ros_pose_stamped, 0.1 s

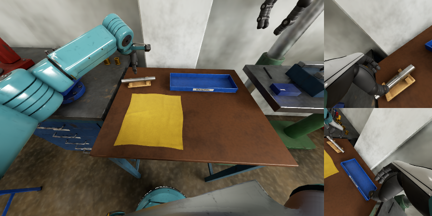R 462 -368 1184, 0 0 -100, 100 0 0, 35, tips 15 21 124, 21 70 125, 4 71 125. L 705 14 972, 9 0 -100, -99 6 -9, 54, tips 15 -13 124, 21 -82 125, 4 -82 125. Base. Camera 180 -16 1268, 62 -13 -78, -20 -98 0
right_pose: {position: {x: 0.4619, y: -0.3680, z: 1.1838}, orientation: {x: 0.707, y: 0.707, z: 0.000, w: 0.000}}
right_gripper: {position: 0.0349}
right_thumb: {thumb_x: 0.0152, thumb_y: 0.0208, thumb_z: 0.1243}
right_index: {index_x: 0.0210, index_y: 0.0702, index_z: 0.1254}
right_middle: {middle_x: 0.0042, middle_y: 0.0712, middle_z: 0.1252}
left_pose: {position: {x: 0.7046, y: 0.0144, z: 0.9717}, orientation: {x: -0.687, y: 0.726, z: -0.030, w: 0.032}}
left_gripper: {position: 0.0543}
left_thumb: {thumb_x: 0.0155, thumb_y: -0.0127, thumb_z: 0.1244}
left_index: {index_x: 0.0210, index_y: -0.0817, index_z: 0.1255}
left_middle: {middle_x: 0.0042, middle_y: -0.0823, middle_z: 0.1251}
base: {forward: 0.0000, left: 0.0000, turn_left: 0.000}

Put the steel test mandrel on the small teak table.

right_pose: {position: {x: 0.4616, y: -0.3678, z: 1.1839}, orientation: {x: 0.707, y: 0.707, z: 0.001, w: 0.000}}
right_gripper: {position: 0.0306}
right_thumb: {thumb_x: 0.0152, thumb_y: 0.0248, thumb_z: 0.1243}
right_index: {index_x: 0.0210, index_y: 0.0682, index_z: 0.1254}
right_middle: {middle_x: 0.0042, middle_y: 0.0705, middle_z: 0.1254}
left_pose: {position: {x: 0.7120, y: 0.0097, z: 0.9407}, orientation: {x: -0.686, y: 0.726, z: -0.035, w: 0.035}}
left_gripper: {position: 0.0558}
left_thumb: {thumb_x: 0.0156, thumb_y: -0.0109, thumb_z: 0.1243}
left_index: {index_x: 0.0210, index_y: -0.0822, index_z: 0.1255}
left_middle: {middle_x: 0.0042, middle_y: -0.0822, middle_z: 0.1251}
